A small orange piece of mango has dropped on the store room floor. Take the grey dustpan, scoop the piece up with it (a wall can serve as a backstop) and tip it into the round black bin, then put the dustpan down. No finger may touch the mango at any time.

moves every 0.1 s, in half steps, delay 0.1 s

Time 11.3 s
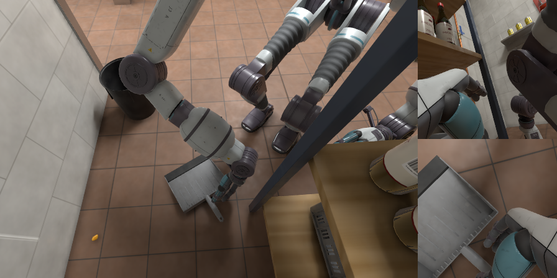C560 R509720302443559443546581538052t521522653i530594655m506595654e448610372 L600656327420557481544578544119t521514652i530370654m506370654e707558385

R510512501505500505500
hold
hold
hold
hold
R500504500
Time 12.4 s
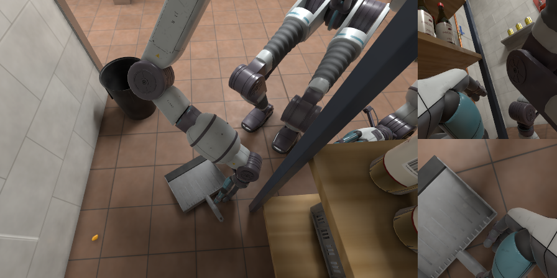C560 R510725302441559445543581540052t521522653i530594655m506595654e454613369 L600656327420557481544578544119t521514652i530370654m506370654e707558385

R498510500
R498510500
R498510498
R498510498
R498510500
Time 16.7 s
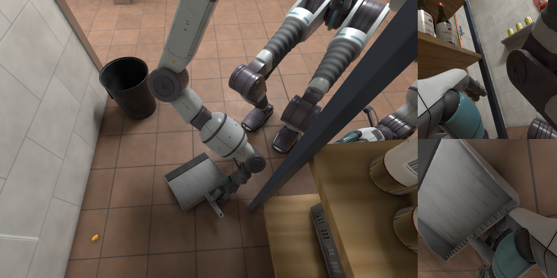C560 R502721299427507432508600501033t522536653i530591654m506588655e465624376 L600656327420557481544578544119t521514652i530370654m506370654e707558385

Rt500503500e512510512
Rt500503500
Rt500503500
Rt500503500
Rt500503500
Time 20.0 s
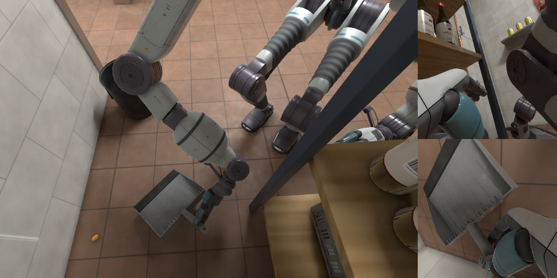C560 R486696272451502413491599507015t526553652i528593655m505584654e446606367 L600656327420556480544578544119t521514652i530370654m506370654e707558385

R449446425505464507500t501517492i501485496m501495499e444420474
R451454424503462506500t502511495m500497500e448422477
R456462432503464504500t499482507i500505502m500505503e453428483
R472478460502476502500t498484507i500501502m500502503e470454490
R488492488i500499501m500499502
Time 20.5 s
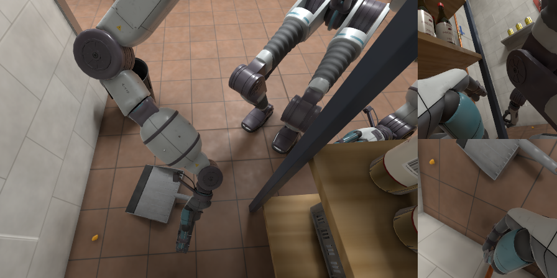C560 R475683253480503402483598506000t522560650i530581654m506579653e432586361 L600656327420556480544578544119t521514652i530370654m506370654e707558385

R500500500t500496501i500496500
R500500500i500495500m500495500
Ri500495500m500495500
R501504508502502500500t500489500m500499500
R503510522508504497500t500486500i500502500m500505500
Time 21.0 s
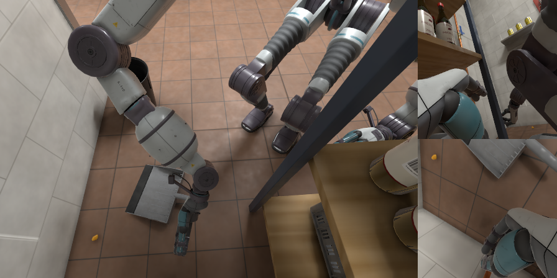C560 R475683252482503402483598506002t521552653i530576655m506573655e430584361 L600656327420557481544578544119t521514652i530370654m506370654e707558385

R506518540511508494500t500484500i500507500m500509500
R506524554515510492500t500487500i500510500m500511500
R508530568521514489500t500488500i500511500m500511500
R509534579525516488500t500489500i500511500m500511500e492500515
R513538589528518486500t500490500i500509500m500509500e492502517
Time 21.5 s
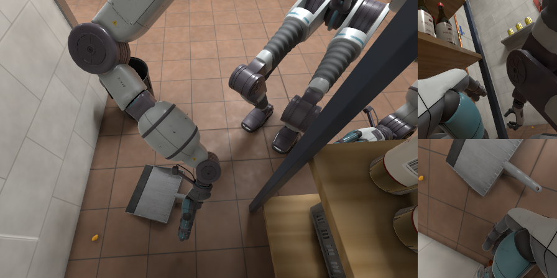C560 R476690266474518405491597521037t521530653i530587655m506587654e429584364 L600656327420556481544578544119t521514652i530370654m506370654e707558385

R512538595528522484500e491504522
R510538598528524484500
R510540598528522484500
R508540598526524484500
R506542598524526484500
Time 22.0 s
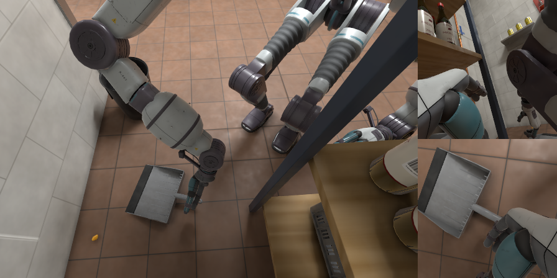C560 R478701291462544419511589544052t521522653i530594655m506594654e427586370 L600656327420556481544578544119t521514652i530370654m506370654e707558385

R509548590520528485500
R505554578514530486500
R505556562508528489500e512532531
R502556542503524492500e515532522
R501550520499518494500
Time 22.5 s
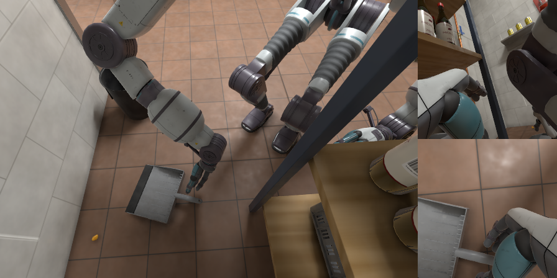C560 R480715312451559436533581549052t521522653i530594655m506594654e428593380 L600656327420557481544578544119t521514652i530370654m506370654e707558385

R501542510497512496500
R500526502496506499500
hold
hold
R502500500500500500500
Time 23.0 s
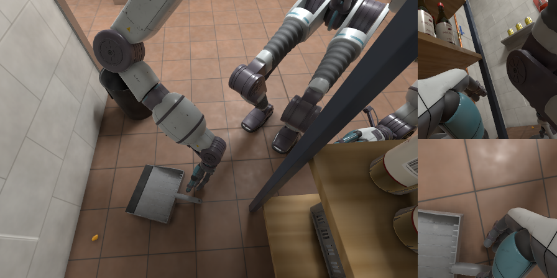C560 R480722314447559439539581544052t521522653i530594655m506594654e431599383 L600656327420557481544578544119t521514652i530370654m506370654e707558385

hold
R500502500
R498506498
R498510498
R500512498
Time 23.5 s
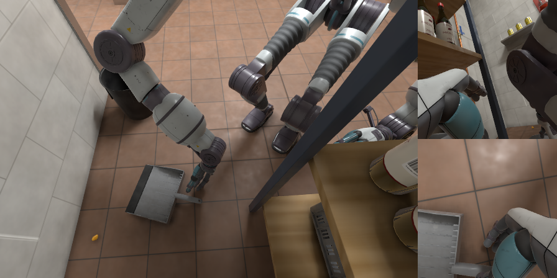C560 R479723314447559439539581544052t521522653i530594655m506594654e431599383 L600656327420557481544578544119t521514652i530370654m506370654e707558385

R500512498
R497510496
R497510496
R499510496
R500512498
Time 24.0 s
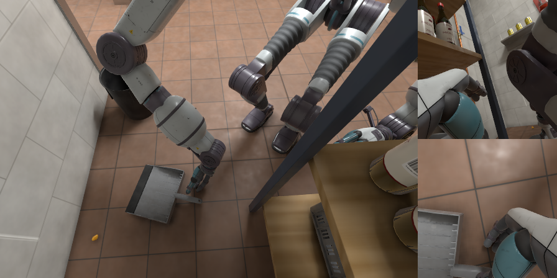C560 R479726313447559439539581544052t521522653i530594655m506594654e433600383 L600656327420557481544578544119t521514652i530370654m506370654e707558385

R498510498
R498510498
R500508498
R500508500
R498508500
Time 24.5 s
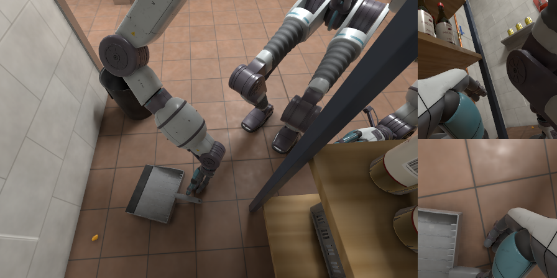C560 R479729312447559439539581544052t521522653i530594655m506594654e434602382 L600656327420557481544578544119t521514652i530370654m506370654e707558385

R498510500
R500510500
R502508502
R500498500
Rm500504501
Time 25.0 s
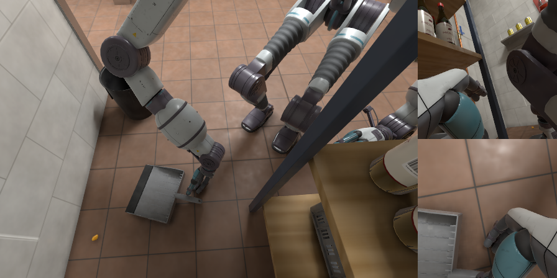C560 R479730313447559439539581544050t521522653i530594655m506591654e435603382 L600656327420556481544578544119t521514652i530370654m506370654e707558385

hold
Rm500501500
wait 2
R495498495
R490498487
R483498478
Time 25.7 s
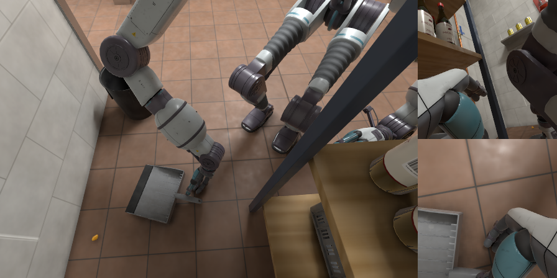C560 R478730312447559439539581544052t521522653i530594655m506594654e435602382 L600656327420557481544578544119t521514652i530370654m506370654e707558385

R478500473
R473500469
R473500469
R480500473
R485500480
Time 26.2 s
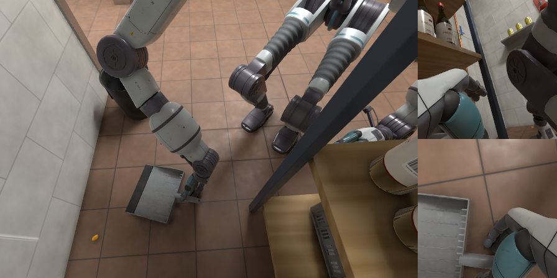C560 R473730306447559439539581544052t521522653i530594655m506594654e434600379 L600656327420557481544578544119t521514652i530370654m506370654e707558385

R490500487
R491500493
R495500495
R498500498
hold
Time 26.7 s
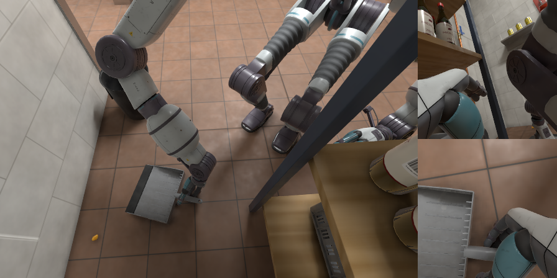C560 R470730302447559439539581544052t521522653i530594655m506594654e434600378 L600656327420557481544578544119t521514652i530370654m506370654e707558385

hold
R500496502497500505500t500504500i500497500m500497500
R501494504493500507500t500505500i500495500m500495500
R501490508487500510500i500495500
R501488510482500515500t500504500i500495500m500495500
R502486512478500517500t500503500i500499500m500495500e508520525
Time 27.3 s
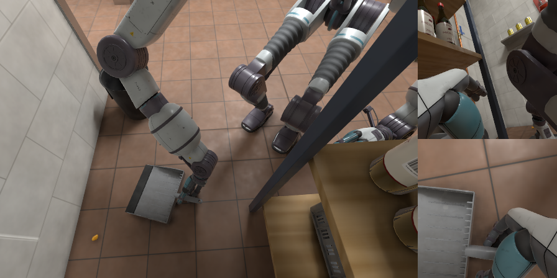C560 R470728303444553436535585540044t521526653i530590655m506590654e434601380 L600656327420557481544578544119t521514652i530370654m506370654e707558385

R501486510477500520500t500503500i500500499m500495500
R501486510475500520500t500504500i500501500m500495500
R501488510475500520500t500504500m500501500
R501490508475500520500t500504500i500501500
R503490508475500520500t500504500
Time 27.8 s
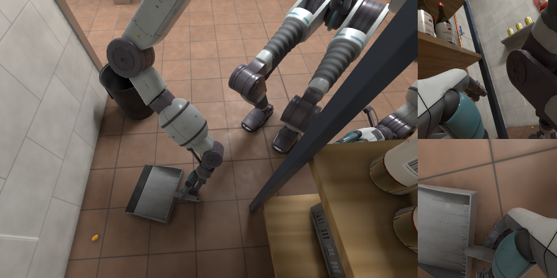C560 R470724305437529428520596522037t522531653i530590655m506585655e437607387 L600656327420557481544578544119t521514652i530370654m506370654e707558385

R503492506476500518500t500504500
R503496506478500515500t500504500
R500498502484500512500i500501500e520516501
R503500504487500510500t500503500
Rt499503500
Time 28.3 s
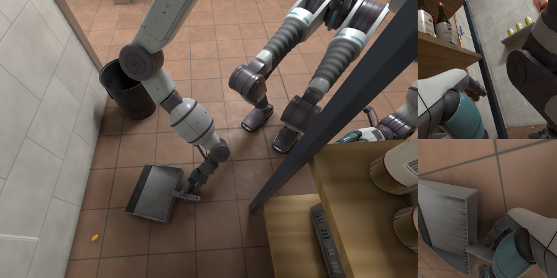C560 R470721306434506425506600503033t522537653i530592654m506588655e443613390 L600656327420557481544578544119t521514652i530370654m506370654e707558385

hold
Rt500503500
Rt500503500
Rt500503500
Rt500503500
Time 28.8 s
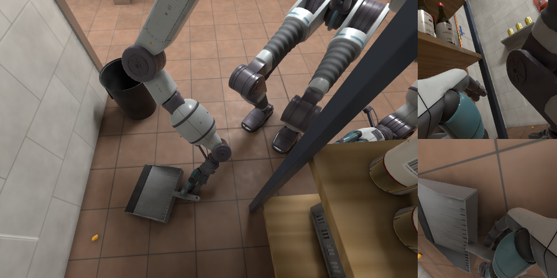C560 R470721306434502425503600500029t521541653i530592654m506588655e444614390 L600656327420557481544578544119t521514652i530370654m506370654e707558385

Rt500503500
Rt500503500
Rt500503500
Rt500503500
Rt500503500
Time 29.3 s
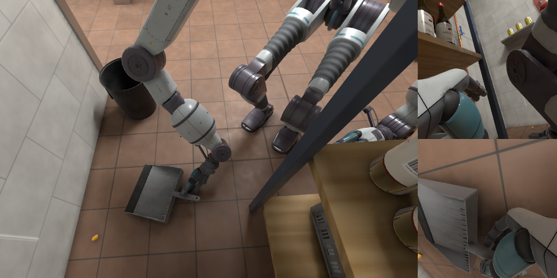C560 R470721306434502425503600500024t522546653i530592654m506588655e444614390 L600656327420557481544578544119t521514652i530370654m506370654e707558385

Rt500503500
Rt500503500
hold
Rt500503500
Rt500505498i500495500m500497499
Rt501516493i500488498m500493498
Rt503525488i499481496m500489496
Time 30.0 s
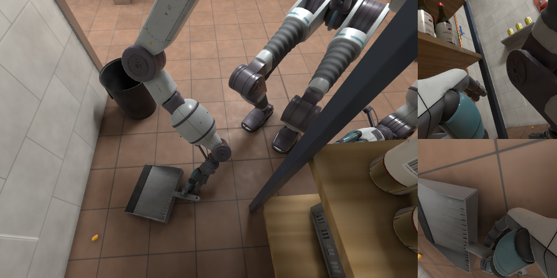C560 R470721306434502425503600500019t522551653i530591655m506588655e444614390 L600656327420557481544578544119t521514652i530370654m506370654e707558385

Rt503525488m500489496
hold
Ri500482496
Rt503524489m501490497
R497496494499498504500
R494492487501496506500
R491486477501492506500
R488482469501490508500
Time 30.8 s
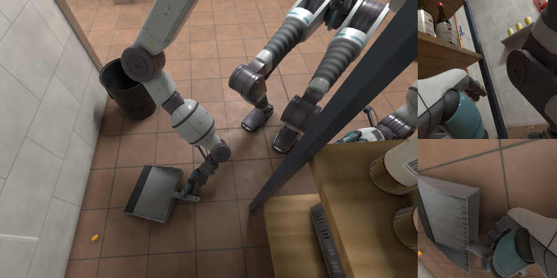C560 R469720304436501424501600501016t523552652i530590654m506587654e444614389 L600656327420557481544578544119t521514652i530370654m506370654e707558385

R482476462500488512500
R482474456500486514500e486480472
R479472451500484516500
R475468441500480516500t498525489m500493498
R473468437500478516500
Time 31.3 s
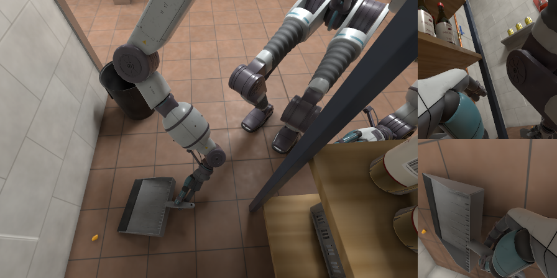C560 R465714293446496416491600501016t526552652i529591654m506584653e441609384 L600656327420557481544578544119t521514652i530370654m506370654e707558385

R471472436500478516500e483468464
R475482437501482508500
R477494439500486500500
R480498448501492494500t496524489
R484498456501498492500
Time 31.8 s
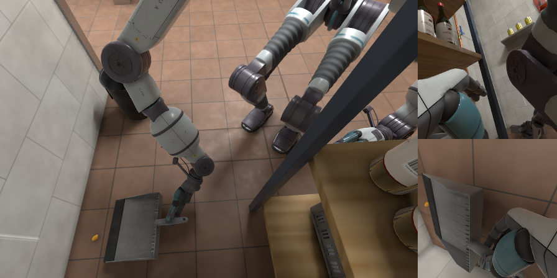C560 R459709276460493409485599498016t525552652i529591654m506584654e437602376 L600656327420557481544578544119t521514652i530370654m506370654e707558385

R489494463501500492500
R492492471501502496500
R493492481e498488484
hold
Rt495524489
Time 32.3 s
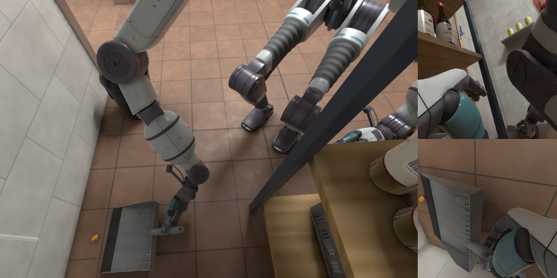C560 R456708269460496409491600499016t525552652i529591654m506585654e436600372 L600656327420557481544578544119t521514652i530370654m506370654e707558385

hold
hold
R496502501500500500500
R492508501501500496500
R486512502501500492500
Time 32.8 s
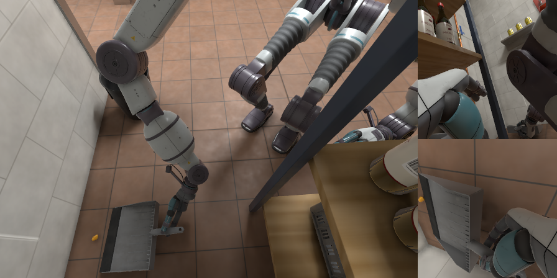C560 R456708269460496409492600500016t524552652i529591654m506585654e436599372 L600656327420557481544578544119t521514652i530370654m506370654e707558385

R482514503501500490500t494523489
R480518505500498488500
R480522505502498486500
R478524503502500486500
R476526499502500484500
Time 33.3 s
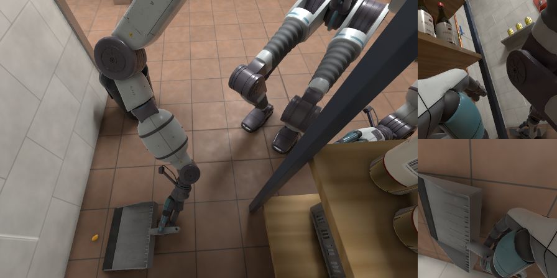C560 R451713269460502408505600500016t522552652i529591654m506586654e434599375 L600656327420557481544578544119t521514652i530370654m506370654e707558385

R467530499501500482500
R453530499503500481500
R441522498502498488500
R433506498t501523490i501484496m501488496e487488508
R435494495500500502500e486484502
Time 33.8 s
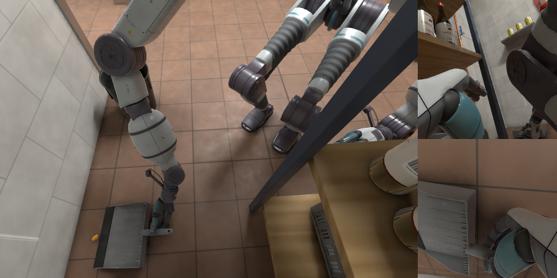C560 R440721269461509408519598501016t517552651i530589654m506589655e433599379 L600656327420557481544578544119t521514652i530370654m506370654e707558385

R437486495501500508500e486484500
R441488496499500508500e488486504
R443490498499500508500e490488503
R449492497e494492503
R451496497
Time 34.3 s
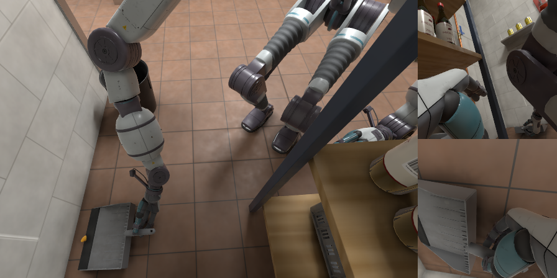C560 R424718268461507408514599501016t520552652i531589654m506588654e430596380 L600656327420557481544578544119t521514652i530370654m506370654e707558385

R455498498t501523490m500489497
R464500499
R467498499
R471500498
R478500499
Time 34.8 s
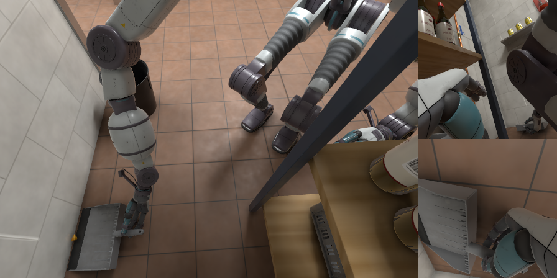C560 R414718268461507408514599501016t520552652i531589654m506587654e429595381 L600656327420557481544578544119t521514652i530370654m506370654e707558385

R482500499
R482498499
hold
Rt504523490i499483496
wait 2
R489498494501502506500
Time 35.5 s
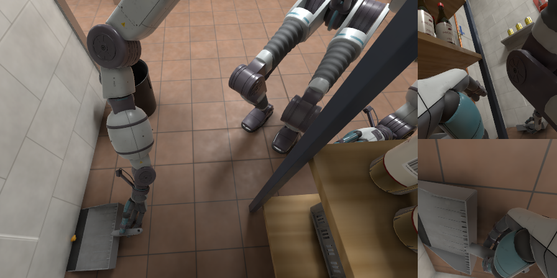C560 R412718268461507408515599501016t518552652i530589654m505587654e429596382 L600656327420556481544578544119t521514652i530370654m506370654e707558385

R491498495500502512500
R491500495498502516500
R493502497499502520500
R497500496497502523500
R499500494498502527500
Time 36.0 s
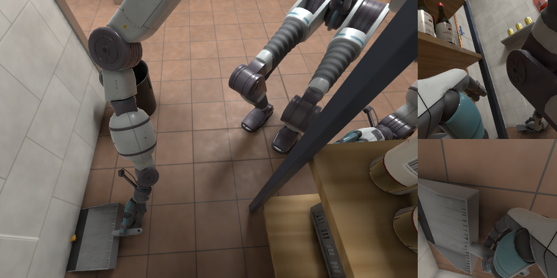C560 R413718268460504408506600501016t520551652i529589654m505586654e430596380 L600656327420557480544578544119t521514652i530370654m506370654e707558385

R505500495498502529500
R512498496498500531500t502525490m500493498
R516492500496500531500
R518484501496500531500e518512485
R516476502498502531500t498525489m501495498
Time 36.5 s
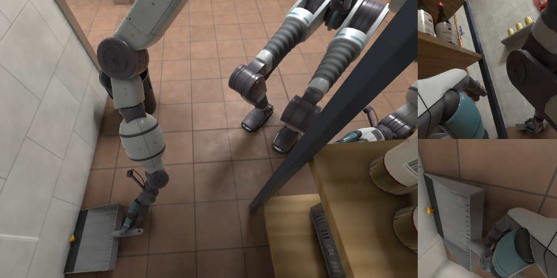C560 R415717268461494408483599500016t525551653i529591654m505583654e435601377 L600656327420557481544578544119t521514652i530370654m506370654e707558385

R512468498498500531500
R506464499496500529500
R502460500496500529500t496524489i501480495
R500456500496500529500
R496452499496500531500
